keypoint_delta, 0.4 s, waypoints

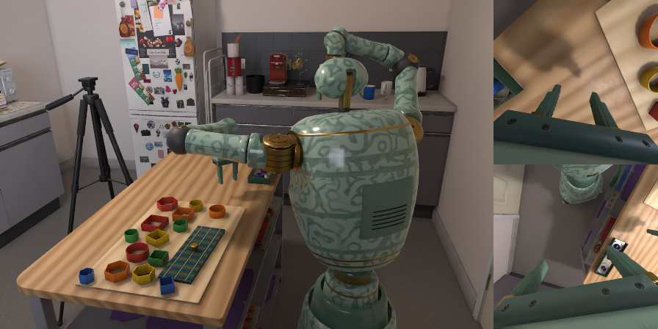R 332 301 1511, 0 100 -1, -93 0 -37, 110. L -85 621 1444, 0 100 1, -85 1 -53, 55. Base. Camera 695, -1 36 93, 100 2 0

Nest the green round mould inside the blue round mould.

R500500500500500500500500500 L398500388500500497500501497 B500500500
